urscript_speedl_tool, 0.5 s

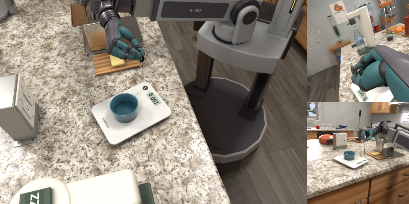R -69 535 596, 79 48 -38, -37 -12 -92, 1, tips 15 40 122, 23 58 122, 6 54 123, -8 29 64, -17 31 56. Camera 1623, -4 79 61, 100 5 0

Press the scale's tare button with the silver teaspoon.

speedl(in_tool([-0.038, -0.007, 0.022, 0.04, -0.03, 0.06]), a=5)
rq_move(255)
set_thumb([0.000, 0.000, 0.000])
set_index([0.000, 0.000, 0.000])
set_middle([0.000, 0.000, 0.000])
set_ring([0.000, 0.000, 0.000])
set_little([0.000, 0.000, 0.000])
